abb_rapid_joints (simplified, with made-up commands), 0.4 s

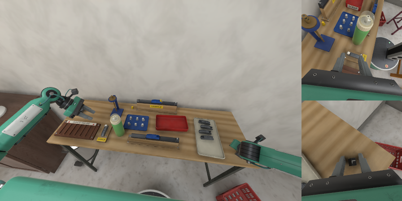R joints 59 76 -101 119 -159 67 111, 466 -483 16, 43 -39 -81, -65 -76 2, 37. L joints 8 62 -3 104 -79 84 -64, 501 404 167, 11 -63 -77, -98 -18 0, 38. Torso joints 685. Base. Camera 135 10 680, 71 8 -70, 11 -99 0
T_ROB_R: MoveAbsJ [59.3,76.5,-101.1,118.9,-158.8,67.4,110.5], v10, fine, tool0;
T_ROB_R: g_MoveTo 37.5;
T_ROB_L: MoveAbsJ [8.2,62.5,-3.3,103.5,-79.4,84.0,-64.4], v10, fine, tool0;
T_ROB_L: g_MoveTo 38.0;
Set_torso [684.8];
Set_base [0.0,0.0,0.0];

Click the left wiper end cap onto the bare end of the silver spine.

T_ROB_R: MoveAbsJ [59.2,76.4,-101.1,118.8,-158.9,67.3,110.6], v10, fine, tool0;
T_ROB_R: g_MoveTo 0.4;
T_ROB_L: MoveAbsJ [8.3,62.4,-3.4,103.5,-79.4,84.0,-64.4], v10, fine, tool0;
